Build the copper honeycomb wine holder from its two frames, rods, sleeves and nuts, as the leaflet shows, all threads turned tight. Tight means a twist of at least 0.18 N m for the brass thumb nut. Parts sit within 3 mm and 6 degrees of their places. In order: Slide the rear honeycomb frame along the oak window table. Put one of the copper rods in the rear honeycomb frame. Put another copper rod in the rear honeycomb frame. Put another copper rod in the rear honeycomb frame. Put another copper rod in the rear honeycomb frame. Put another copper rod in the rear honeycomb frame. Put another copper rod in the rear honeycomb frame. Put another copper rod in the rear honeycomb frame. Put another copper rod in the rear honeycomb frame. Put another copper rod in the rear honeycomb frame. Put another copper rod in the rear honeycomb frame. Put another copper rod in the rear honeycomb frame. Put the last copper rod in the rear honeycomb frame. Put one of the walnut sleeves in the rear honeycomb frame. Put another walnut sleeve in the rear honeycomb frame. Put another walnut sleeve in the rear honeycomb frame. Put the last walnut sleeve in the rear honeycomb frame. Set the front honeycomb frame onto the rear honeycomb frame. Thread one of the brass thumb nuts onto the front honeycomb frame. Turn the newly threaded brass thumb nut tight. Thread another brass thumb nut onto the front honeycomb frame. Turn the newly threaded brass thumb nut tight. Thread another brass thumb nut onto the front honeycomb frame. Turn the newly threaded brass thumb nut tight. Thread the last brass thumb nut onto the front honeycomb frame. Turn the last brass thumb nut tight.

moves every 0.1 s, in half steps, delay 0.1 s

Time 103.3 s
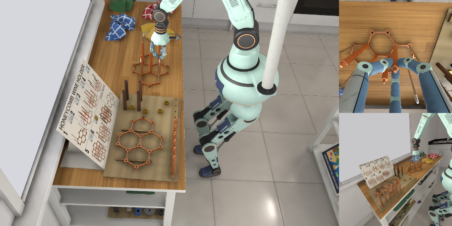C550 R494766574500600501450500413010t500486646i511506646m489506646e547635562

R498508500
R500506500
hold
R500500500
hold
hold
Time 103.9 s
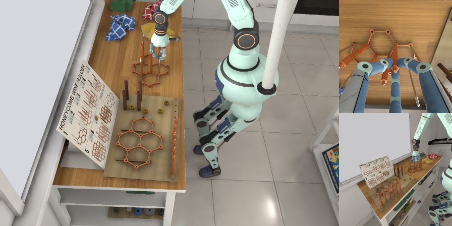C550 R493768574499600502450501413010t500486646i511506646m489506646e546636562

R502500498
R504500497
hold
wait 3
R500502500
hold
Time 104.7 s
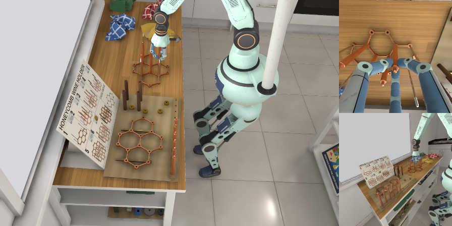C550 R494768573499600502450501413010t500486646i511506646m489506646e546636561

R498502500
R498504500
R500508500
R502510500
R500510500
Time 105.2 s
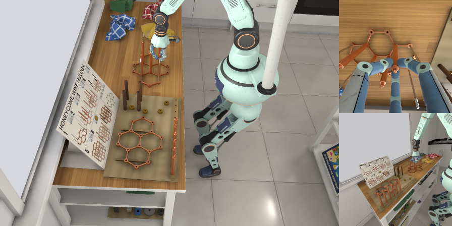C550 R494769573499600502450501413010t500486646i511506646m489506646e545637562

R500508500
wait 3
Rt500507497i493495496m508494495
R500500500t500502499i498498499m503498499
Rt500499500i501501500m499501500
R500496500t500497500i503502500m497502500
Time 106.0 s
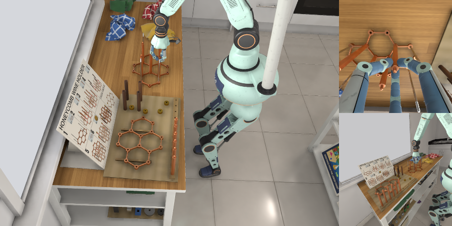C550 R494771573499600502450501413012t500485646i512506646m488506647e544637562

R500480500t500495500i504503500m496503500
R500460498t500486500i513507500m487508500
R501442488t500489500i511506500m489507500
R505432474t500493500m492505500
R511436447500494500500
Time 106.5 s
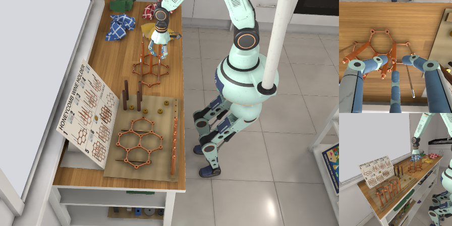C550 R494759570499600502450501413039t500472646i523513646m477514647e553632560

R515448423500492498500
R519466408498490498500
R520484402498490500500
R521496398498490500500
R521504398498490498500
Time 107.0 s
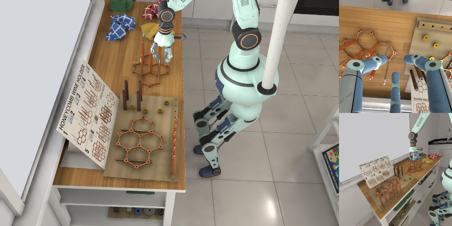C550 R499750546499600502459502409040t500472646i524514646m476514647e563628553

R521508398498490498500
R521510398498490500500
R521510398496490500500
R521512396496490500500
R521512396498490500500
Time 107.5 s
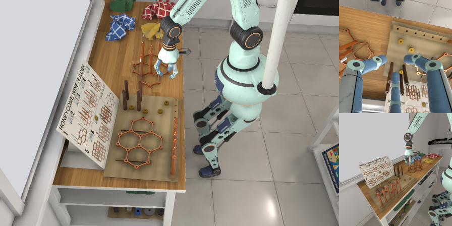C550 R505753518499600502467501406040t500472646i524514646m476514647e561629546

R521510396498490500500
R521510398496490498500
R521512398496490498500
R521512396498490500500
R521512398498490500500
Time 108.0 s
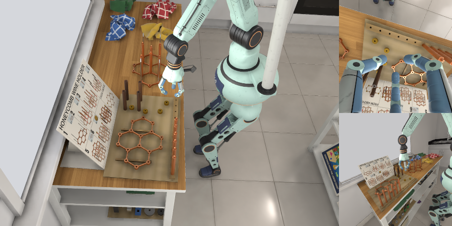C550 R510755490500600502476501403040t500472646i524514646m476514647e557634533

R518512401498490500500
R517510407498492500500
R515510423498494500500
R513510439
R509514461
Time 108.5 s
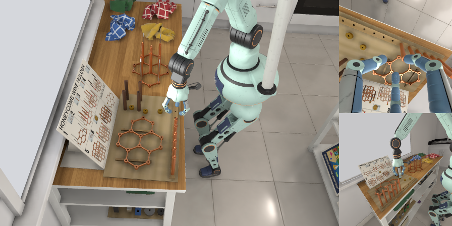C550 R514758467500600501482501402040t500472646i524514646m476514647e554640521

R504516482
R501510494
hold
hold
hold
R498528502t500512500i490495500m510494500
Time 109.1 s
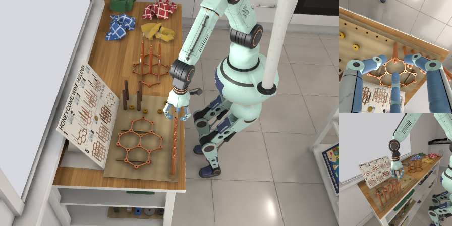C550 R515760465500600501482501402040t500472646i524514646m476514647e554641519

R498552502m511494500
R498546500t500512500i490494500m511493500
R500522498t500502499i498499499m503498498
R502508500498500500500t500505498i494496497m507496496
Rt500501500i499500500m502499500
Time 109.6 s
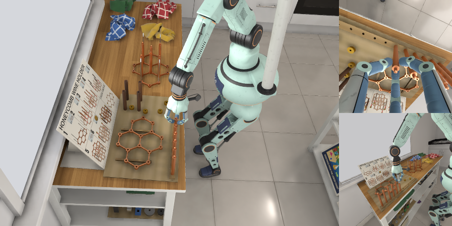C550 R515769465500600500482500402015t500484646i514508646m487507645e551645515

Rt500504499i495497499m505497499
Rt500506497i492495496m509495496
Rt500508496i489494494m511494494
hold
hold
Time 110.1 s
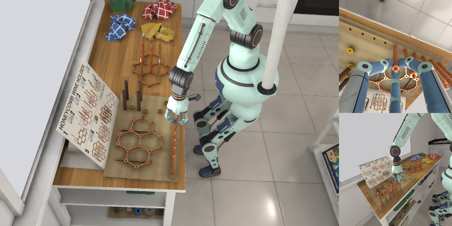C550 R515769465500600500482500402010t500487645i512507645m490506645e551645516

Ri491495495
hold
R500498500
R500482500
R498464502
R495448511
R489438527
R475438553
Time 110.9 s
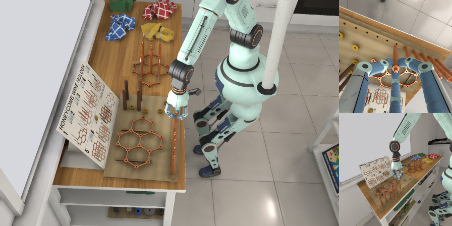C550 R513758467500600500482500402010t500487645i512507645m490506645e554640521

R464442578502502500500
R461452592502506498500
R456458595500506498500
R456466597500506500500
R456470595502508500500
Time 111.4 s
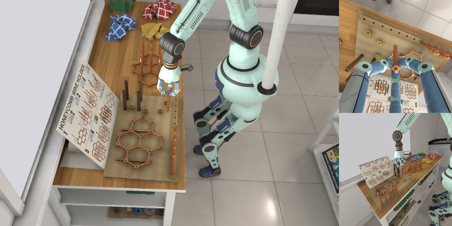C550 R503745492500600499478499402010t500487645i512507645m490506645e558632537

R456470597502508500500
R454470597502508500500
R456472599502506500500
R456472599502506500500
R456472599502508500500
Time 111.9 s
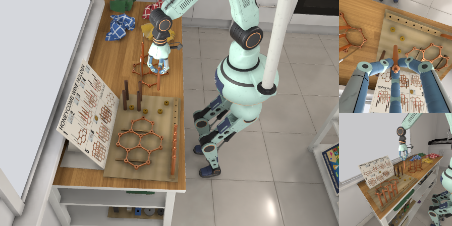C550 R491737519501600499472499404010t500487645i512507645m490506645e560630547

R454472597502508500500
R454470597502506500500
R454472597502508500500t500506497m510494493
R454472597502508502500
R456472597502506500500
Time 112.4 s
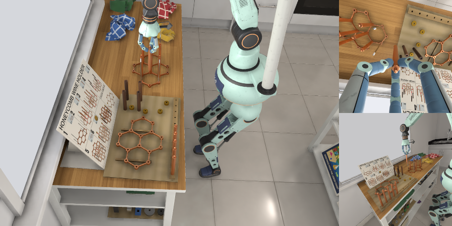C550 R479729545500600499465499406010t500487645i512506645m490506645e557630553

R456472597502506500500
R454472599502508500500
R454474599502508500500
R454480599502508500500
R456498597502508500500
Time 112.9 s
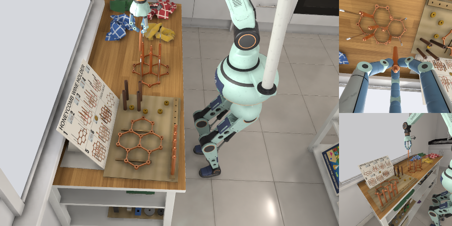C550 R467722573501600499459500409010t500486645i512506645m490506645e549634561

R456518595502506502500
R462546584502506502500
R470574567502508500500
R479594544502508500500
R487604525502506502500
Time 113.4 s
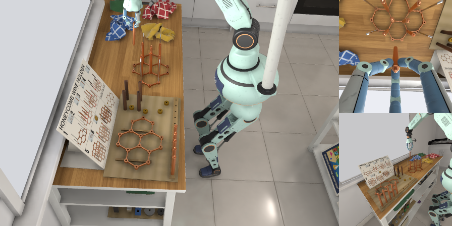C550 R458737593501600500453500412010t500486645i512506645m490506645e536644570

R495606509502504502500
R500602500
R500586498500502500500
R500568498i490496495m509495495
R500548498
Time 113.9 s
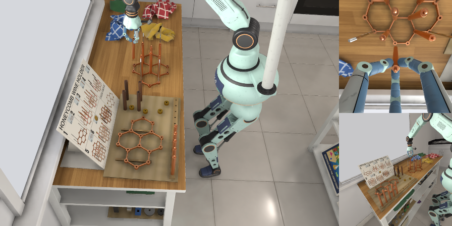C550 R457762594501600500451500413010t500486645i512506645m490506645e527653572

R500530498
R502514500
R502504500
R500500500
hold
hold
